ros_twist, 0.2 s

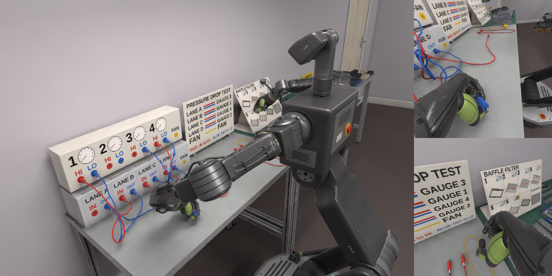R 491 -303 189, 35 46 -81, 71 -69 -9, 4, tips 17 33 107, 18 61 108, 6 43 74, -10 40 66, -22 39 59. L 300 385 10, -37 -26 -89, -58 81 0, 0, tips 17 -43 106, 20 -52 108, 6 -45 63, -10 -43 56, -22 -42 51. Base. Camera -333 972 738, 62 -66 -42, -74 -66 -6

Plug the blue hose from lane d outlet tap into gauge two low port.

right_twist: {linear: {x: 0.002, y: 0.000, z: -0.001}, angular: {x: 0.00, y: 0.00, z: 0.00}}
right_gripper: {position: 0.004}
right_thumb: {thumb_x: 0.000, thumb_y: 0.000, thumb_z: 0.000}
right_index: {index_x: 0.000, index_y: 0.000, index_z: 0.000}
right_middle: {middle_x: 0.000, middle_y: 0.000, middle_z: 0.000}
right_ring: {ring_x: 0.000, ring_y: 0.000, ring_z: 0.000}
right_little: {little_x: 0.000, little_y: 0.000, little_z: 0.000}
left_twist: {linear: {x: -0.045, y: -0.082, z: -0.021}, angular: {x: 0.00, y: -0.01, z: -1.01}}
left_gripper: {position: 0.000}
left_thumb: {thumb_x: 0.000, thumb_y: 0.000, thumb_z: 0.000}
left_index: {index_x: 0.000, index_y: 0.000, index_z: 0.000}
left_middle: {middle_x: 0.000, middle_y: 0.000, middle_z: 0.000}
left_ring: {ring_x: 0.000, ring_y: 0.000, ring_z: 0.000}
left_little: {little_x: 0.000, little_y: 0.000, little_z: 0.000}
cmd_vel: {linear: {x: 0.000, y: 0.000}, angular: {z: 0.00}}
